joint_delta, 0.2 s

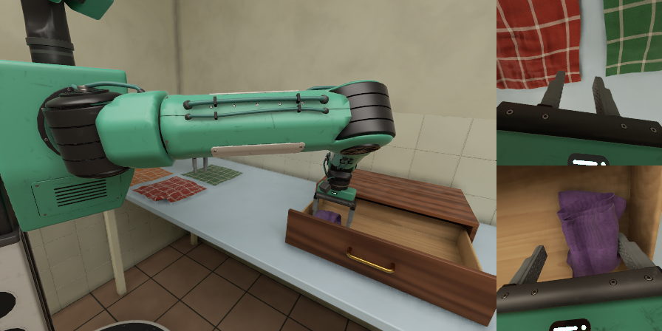R joints 99 41 -124 76 -75 64 15, 687 -349 62, 0 1 -100, -24 97 1, 100. L joints 78 54 -88 108 80 -84 138, 553 271 91, 0 0 -100, 99 -11 0, 41. Torso joints 632. Base. Camera 9 -666 462, 64 70 -31, 75 -66 4

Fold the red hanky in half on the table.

R546508497520511532485481 B500500500
